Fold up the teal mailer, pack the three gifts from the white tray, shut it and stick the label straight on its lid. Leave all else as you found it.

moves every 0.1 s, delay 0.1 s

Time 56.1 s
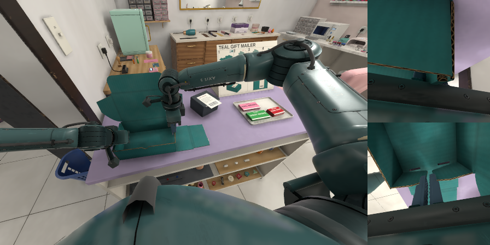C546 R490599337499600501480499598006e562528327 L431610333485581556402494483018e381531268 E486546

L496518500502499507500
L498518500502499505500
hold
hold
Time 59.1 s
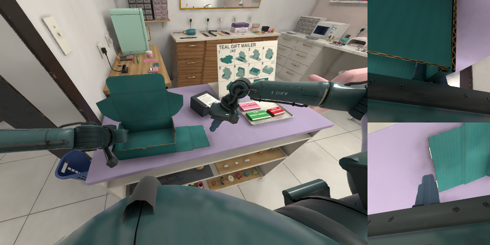C546 R533607343470595495406469484000e610540305 L431609333489580560401499483009e380531265 E486546

L500500499
hold
hold
R499505499 L500500500500500496500
R498511498 L499499500501501494500
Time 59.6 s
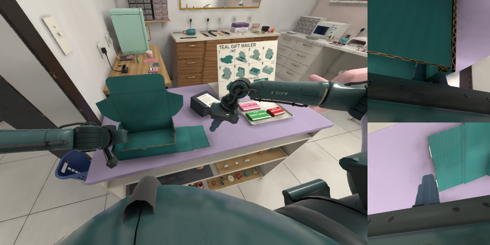C546 R533607343470595495406469484000e610540305 L431609333490580560401500483009e380531265 E486546

R498514497 L499499500501501493500
R496513496500500502500 L500500500501500493500
R487507495498500512500 L499500500
R480500495496500521500
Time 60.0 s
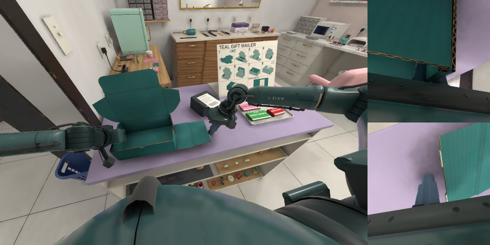C546 R530613341463593493409463485000e610542304 L431609332498579561402510484009e377532260 E486546

R483490498497501521500 L501500500500500502500
R488483499498501518500 L502500500499500505500
R485481497497500519500 L502500500499500507500
R479481496496499521540 L502500500499501506500
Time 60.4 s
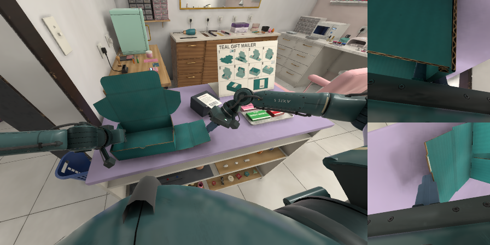C546 R523607340437577490424437488000e613545300 L431609333492580560401503484009e378531263 E486546

R477479496497499518540
R477477496497500515540 L501500500500500501500
R479480496498500511540e496501504
R481487496499500506540e495499506
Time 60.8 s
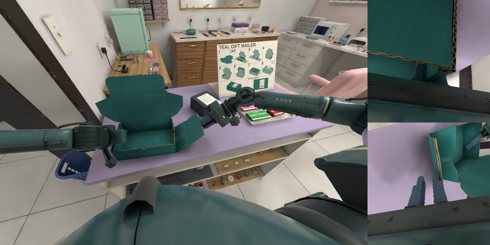C546 R514598339422561487440421490024e613547300 L431609333490580560401499484009e379531265 E486546

R482493496499500504540e494500507
R482495496499500503539
R481498497501501503500 L501500500500500499500
R480500497502503504500
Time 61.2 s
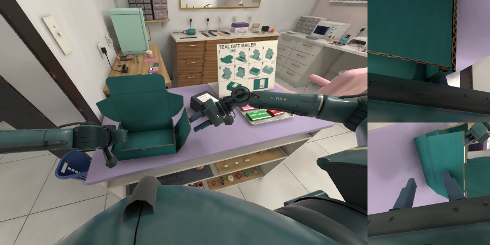C546 R506595338418557488444418491060e610547303 L431608333490580559401500484009e379531264 E486546

R480502496502505505500
R481503496502505505500
R488503497501503503500
R495502499
